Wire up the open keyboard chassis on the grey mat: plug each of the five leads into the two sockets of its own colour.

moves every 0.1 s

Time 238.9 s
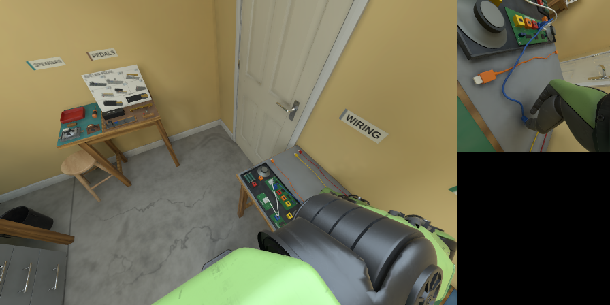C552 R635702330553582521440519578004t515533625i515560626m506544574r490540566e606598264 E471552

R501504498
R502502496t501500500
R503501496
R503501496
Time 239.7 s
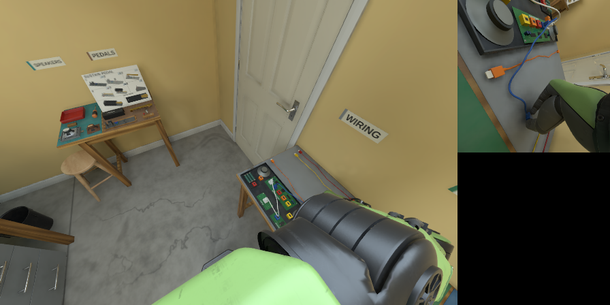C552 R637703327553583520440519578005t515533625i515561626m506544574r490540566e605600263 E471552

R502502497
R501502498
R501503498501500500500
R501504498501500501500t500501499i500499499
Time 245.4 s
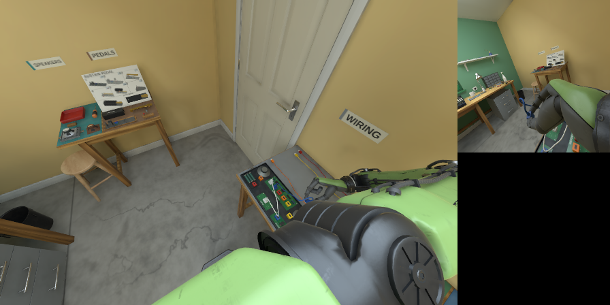C552 R579648307435554447431485570002t514536624i519560625m507545562r490543555e615568281 E471552

R462524486489517501500
R468527487491518498500t505522491
R476525490493516496500
R482521493495513496500
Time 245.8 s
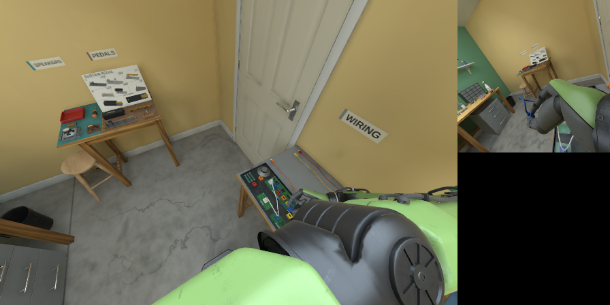C552 R564658302423548457450497586002t514535624i517560625m507545562r490543555e616575269 E471552

R491512497497508498500
R497505499499503499500t504520493i502480492
Rt504517494i501483493
Rt503510497i500490496m500501500
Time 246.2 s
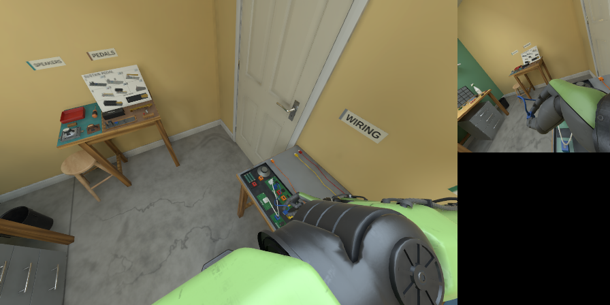C552 R562661301421548462456500590003t515535624i516560625m507545562r490543555e616577265 E471552

Ri501491497
Rt501510497
hold
R500503500e500503500
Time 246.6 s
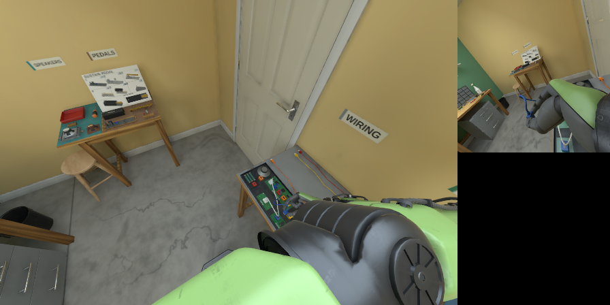C552 R562661301421548461456500590004t517535624i516561625m507545562r490543555e616577265 E471552

R500509500e500509500
R500516500e500516500
R500522500e500521499
R500528501e500524497
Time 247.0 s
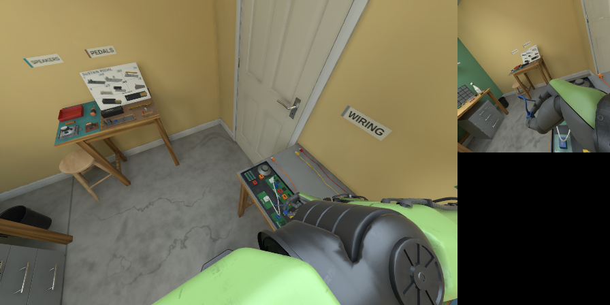C552 R562661301422549462456500590004t517534624i516561625m507545562r490543555e616577265 E471552

R500529501e500525497
R499527500e500524498
R499526500t499510497e500523499
R499524501e500522500
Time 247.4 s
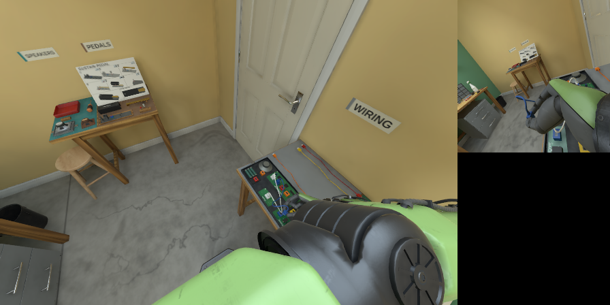C552 R562662301422550463457500590004t516534624i516561625m507545562r490543555e616577265 E471552

R500524501e500523500
R500525501e500523499
R500525500e500523499
R500525500e500523499
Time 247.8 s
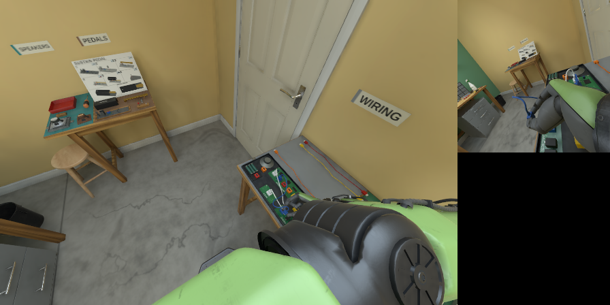C552 R562662301421549463457500590004t515534624i516561625m507545562r490543555e616577265 E471552

R500522500e500522501
R499516500e500518503
R499508501e500510502
R500502500
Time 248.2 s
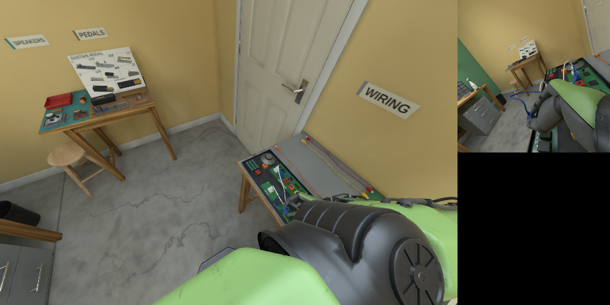C552 R562661301421548461456500590004t515534624i516561625m507545562r490543555e616577265 E471552

hold
hold
hold
R500501500
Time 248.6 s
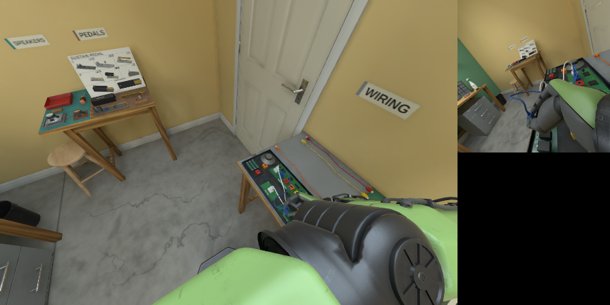C552 R562661301421548461456500590004t515534624i516561625m507545562r490543555e616577265 E471552

R499502500500501499500
R499502500
hold
R500500500
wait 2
R501500502
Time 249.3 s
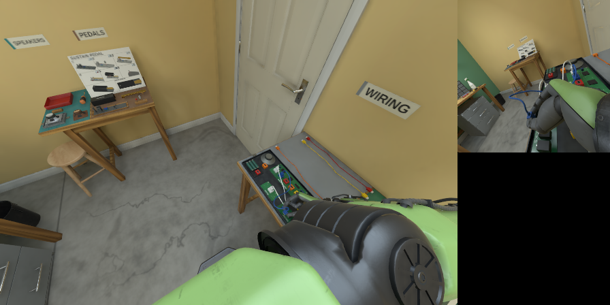C552 R562662301422549462457500590004t515534624i516561625m507545562r490543555e616577265 E471552

R503501504501501499500
R504501507
R504501509
R504500510500501499500
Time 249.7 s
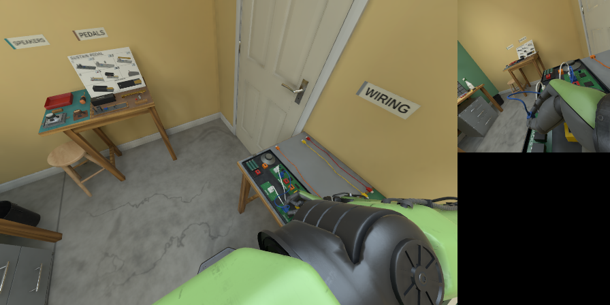C552 R563662304422550463458500591004t515534624i516561625m507545562r490543555e615578266 E471552

R504500511
R504499511501501499500
R503500510501501499500
R502500508
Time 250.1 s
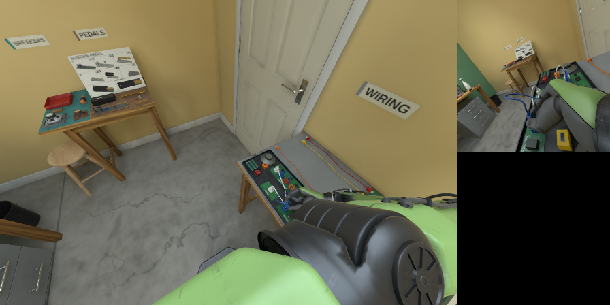C552 R565662309422552465459500591004t515534624i516561625m507545562r490543555e615578268 E471552

R502500506500501499500
R500500501
R499500496500500500500
R498500494500500501500
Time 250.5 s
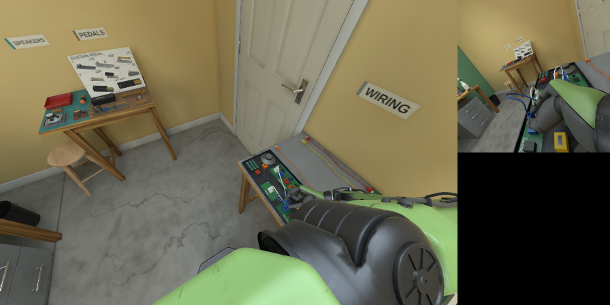C552 R565662309422552465459500591004t515534624i516561625m507545562r490543555e615578268 E471552

R498500494500499501500
R499500496
R500500498
hold
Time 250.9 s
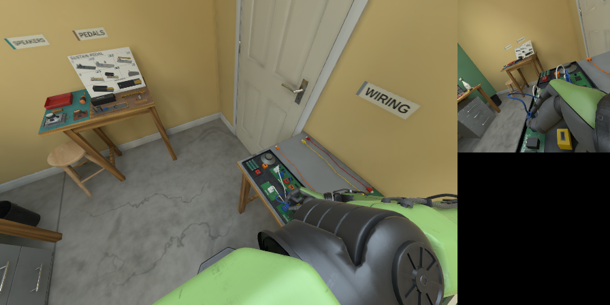C552 R565662308422551465459500591004t515534624i516561625m507545562r490543555e615578267 E471552

hold
R500501500500500499500
R499502499499499497500
R499503499500500497500
R499503500
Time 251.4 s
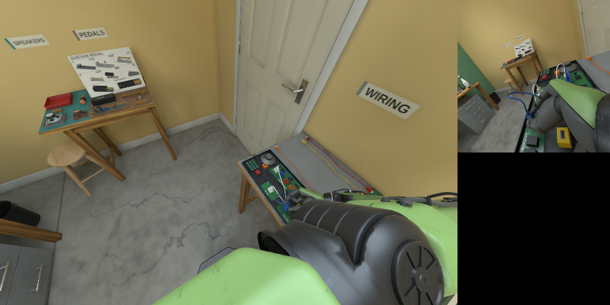C552 R565663307423553464458501591004t515535624i516561625m507545562r490543555e615577268 E471552

R500503501501501499500
R500502501t501513496i502487496
Rt500515495i502485495
R501502499t500518494i503483494
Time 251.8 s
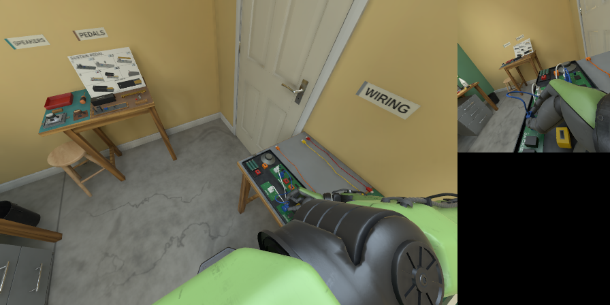C552 R565663308424554465459501591003t516535624i516560625m507545562r490543555e615577268 E471552

Rt500520492i503480492
R501502497t501522491i504478491
R500502498t500523491i504477490
R499502499t500522491
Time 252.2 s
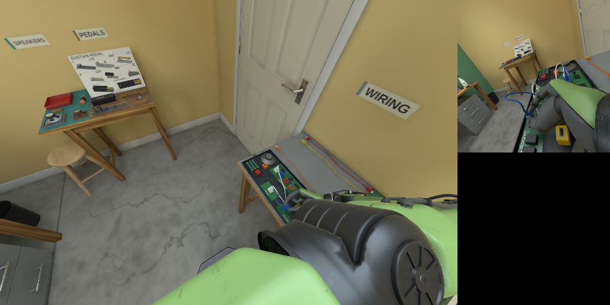C552 R565664307424555465459501591001t513536624i525559625m507546562r490543555e615578267 E471552

Rt501522491
R499500501500500500500t508518493i492483492
Rt509514495i491490495
Rt510511497i494489496
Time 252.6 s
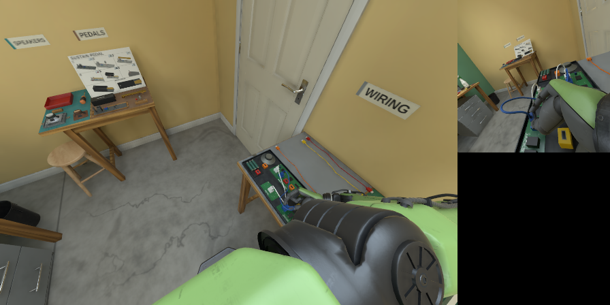C552 R565663308423554465459500591001t507536623i518559624m507546562r490543555e616578268 E471552

R503504499t511516495i500484494
Rt509520493i501480492
Rt509522492i502478491
Rt507524490i505477490
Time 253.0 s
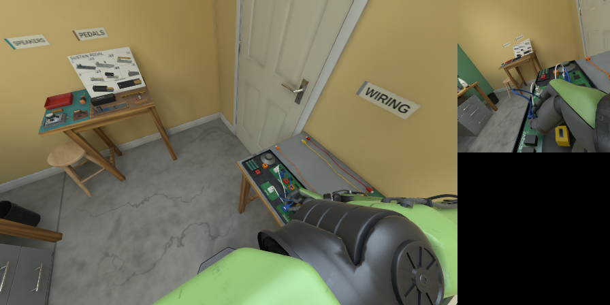C552 R565664307424554466459501591002t512536623i516560625m507546562r490543555e615578267 E471552

hold
hold
hold
R498500499
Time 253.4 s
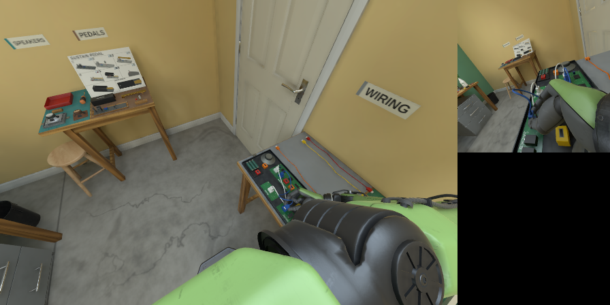C552 R565664307424555465459501591002t512536623i516560625m507546562r490543555e615578267 E471552

R496500499
R496500499
hold
R498501499
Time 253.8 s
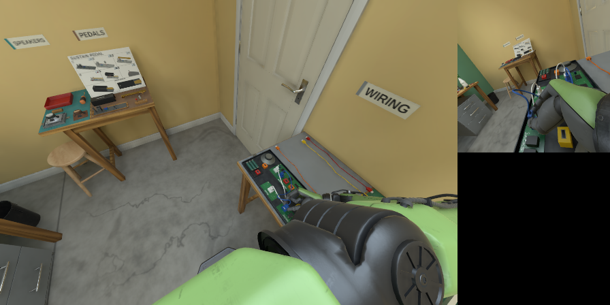C552 R564664307424555465459501591002t513536623i516560625m507546562r490543555e615578267 E471552

hold
R500502499500501499500
R501503499
hold
